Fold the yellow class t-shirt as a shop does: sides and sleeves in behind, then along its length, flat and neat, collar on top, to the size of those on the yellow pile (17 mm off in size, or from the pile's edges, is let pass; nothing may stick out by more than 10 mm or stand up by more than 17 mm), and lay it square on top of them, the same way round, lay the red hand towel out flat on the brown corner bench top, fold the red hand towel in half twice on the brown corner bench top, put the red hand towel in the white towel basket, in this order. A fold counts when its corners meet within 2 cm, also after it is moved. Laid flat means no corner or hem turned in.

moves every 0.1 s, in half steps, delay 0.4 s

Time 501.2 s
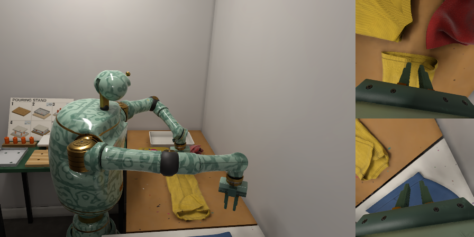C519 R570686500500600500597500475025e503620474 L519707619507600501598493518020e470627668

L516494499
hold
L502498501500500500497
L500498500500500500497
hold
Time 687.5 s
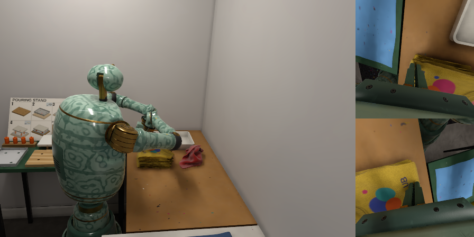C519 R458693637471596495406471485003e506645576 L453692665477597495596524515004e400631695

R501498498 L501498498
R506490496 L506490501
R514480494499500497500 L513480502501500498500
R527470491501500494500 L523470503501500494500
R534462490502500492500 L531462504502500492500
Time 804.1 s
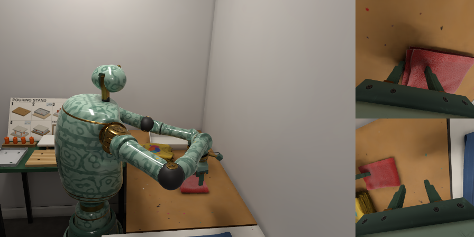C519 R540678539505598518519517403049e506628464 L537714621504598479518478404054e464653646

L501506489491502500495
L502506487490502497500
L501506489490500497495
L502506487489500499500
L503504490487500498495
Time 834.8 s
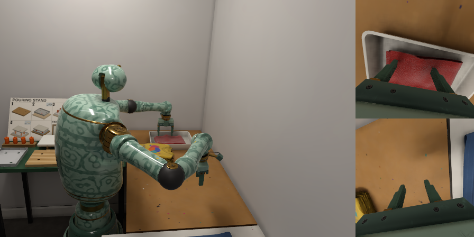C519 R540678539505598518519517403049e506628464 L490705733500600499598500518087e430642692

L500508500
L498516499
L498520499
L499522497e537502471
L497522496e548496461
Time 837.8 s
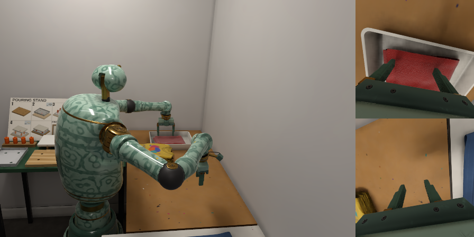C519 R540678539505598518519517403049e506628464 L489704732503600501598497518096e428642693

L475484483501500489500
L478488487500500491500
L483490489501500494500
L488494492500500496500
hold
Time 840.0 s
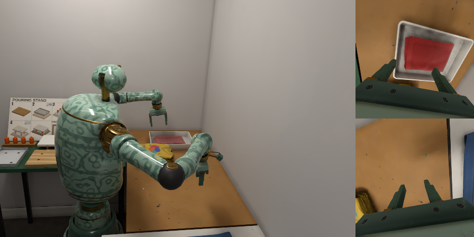C519 R540678539505598518519517403049e506628464 L477680719512599502598487518094e401633702

L494464457499500506504
L495462451499502506500
L495464446
L496464445498500504500
L494466444499500506500
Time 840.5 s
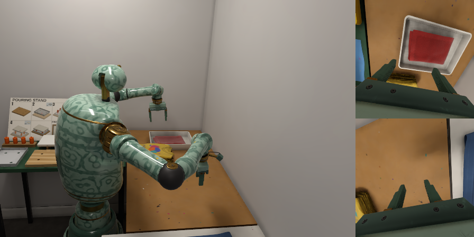C519 R540678539505598518519517403049e506628464 L476670711509600502598491519094e401629702

L496468445499500506500
L496470445497500505503
L496474449498500504500
L496476454498500504500
L495480460
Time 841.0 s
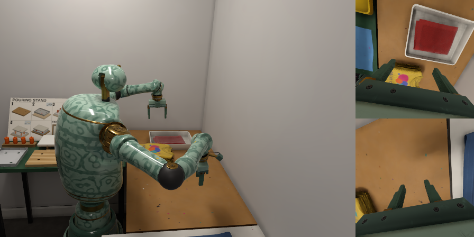C519 R540678539505598518519517403049e506628464 L475661697504600501598495518098e404624702

L496482467499500502500
L498488477
L499492484499502502500
hold
hold
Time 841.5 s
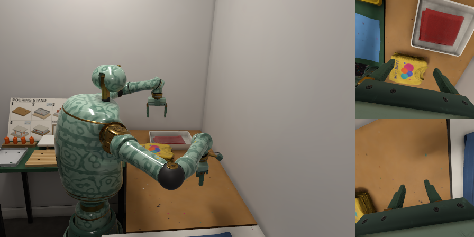C519 R540678539505598518519517403049e506628464 L475653683501600500598499519101e408618702

hold
hold
hold
hold
hold
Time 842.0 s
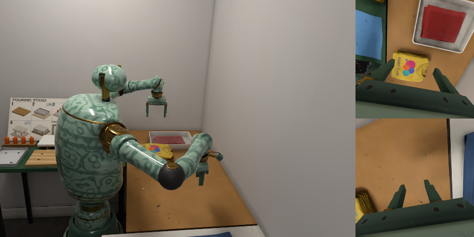C519 R540678539505598518519517403049e506628464 L475652680500600500598500518101e409617701

hold
hold
hold
hold
hold
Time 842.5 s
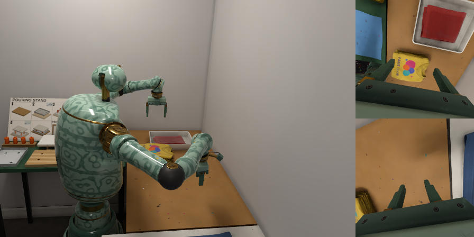C519 R540678539505598518519517403049e506628464 L475652680500600500598500518101e409617701

hold
hold
hold
hold
hold
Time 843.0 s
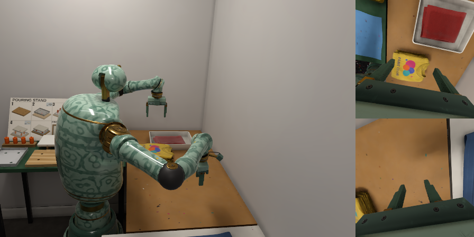C519 R540678539505598518519517403049e506628464 L475652680500600500598500518101e409617701

done
